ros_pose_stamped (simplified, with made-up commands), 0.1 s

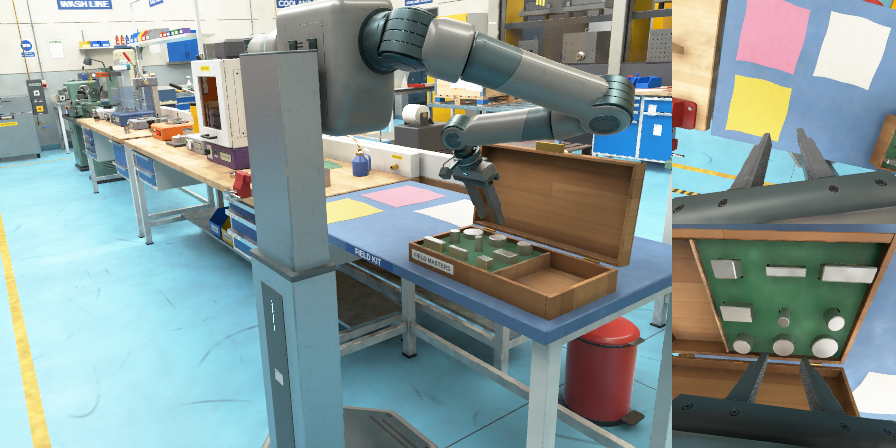R 391 -182 128, 43 -5 -90, 11 99 -1, 54. L 378 412 349, 0 0 -100, 37 -93 0, 44. Base. Camera -699 -1171 566, 50 81 -30, 84 -53 -5
right_pose: {position: {x: 0.3907, y: -0.1817, z: 0.1281}, orientation: {x: 0.052, y: 0.974, z: -0.015, w: 0.221}}
right_gripper: {position: 0.0544}
left_pose: {position: {x: 0.3783, y: 0.4123, z: 0.3489}, orientation: {x: -0.983, y: -0.186, z: 0.000, w: 0.002}}
left_gripper: {position: 0.0436}
base: {forward: 0.0000, left: 0.0000, turn_left: 0.000}

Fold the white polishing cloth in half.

right_pose: {position: {x: 0.3913, y: -0.1801, z: 0.1286}, orientation: {x: 0.047, y: 0.975, z: -0.015, w: 0.215}}
left_pose: {position: {x: 0.3795, y: 0.4107, z: 0.3487}, orientation: {x: -0.982, y: -0.190, z: 0.001, w: 0.002}}
base: {forward: 0.0001, left: 0.0000, turn_left: 0.000}
